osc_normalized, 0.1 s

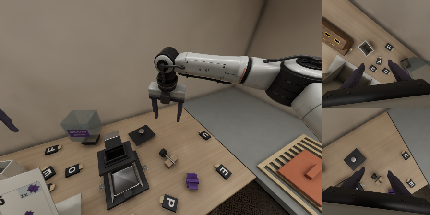R 563 -122 198, 15 -7 -99, -41 -91 0, 87. L 528 480 226, 0 -1 -100, 87 -50 1, 88. Base. Camera 156 -16 560, 79 -15 -59, -19 -98 0

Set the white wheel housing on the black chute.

[0.002, 0.002, 0.000, 0.000, -0.003, -0.003, -0.35, -0.012, 0.066, -0.041, 0.005, -0.001, 0.111, -0.37, 0.000, 0.000, 0.000]
